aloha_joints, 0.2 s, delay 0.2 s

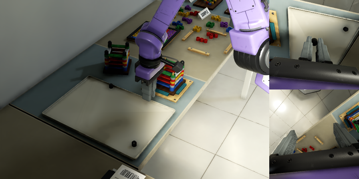R joints 151 10 56 112 -13 -73 88, 358 7 1042, 0 0 -100, 0 100 0, 94. L joints 162 11 -34 135 9 -28 -1, 310 422 899, 0 1 -100, -48 87 1, 15. Torso joints 724. Base. Camera -454 886 1622, 69 -37 -62, -48 -88 0
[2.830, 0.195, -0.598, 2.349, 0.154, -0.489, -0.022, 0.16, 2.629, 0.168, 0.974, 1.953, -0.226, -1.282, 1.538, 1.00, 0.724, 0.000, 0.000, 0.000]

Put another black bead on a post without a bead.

[2.734, 0.010, -0.266, 2.179, 0.345, -0.661, 0.279, 0.00, 2.629, 0.170, 0.973, 1.955, -0.227, -1.280, 1.537, 1.00, 0.724, 0.000, 0.000, 0.000]
